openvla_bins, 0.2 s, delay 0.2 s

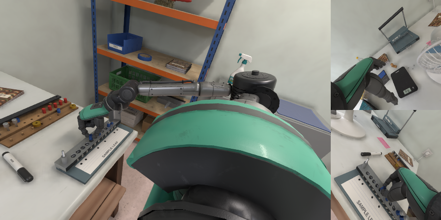R -255 85 528, -27 80 54, -96 -21 -17, 0, tips 15 37 124, 16 59 125, 7 45 63, -10 43 56, -22 42 51. L -481 98 -160, -22 81 55, 93 35 -15, 96, tips 15 12 123, 21 -106 124, 4 -106 125, -13 -107 122, -28 -104 102. Base. Head -72 30. Camera 1227, 21 -81 -55

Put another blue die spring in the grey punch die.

127 131 130 128 128 128 0 128 128 128 128 128 128 128 128 128 128 128 128 128 128 128 128 128 128 128 128 128 255 128 128 128 128 128 128 128 128 128 128 128 128 128 128 128 128 128 128 128 128
